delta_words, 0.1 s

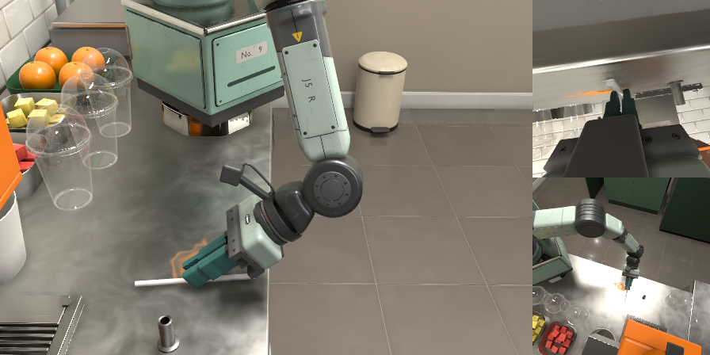R -95 514 540, -80 59 -8, 10 0 -100, 8. Camera 534, 0 56 83, 100 0 0

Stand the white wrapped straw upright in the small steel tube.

R right 0 open 4
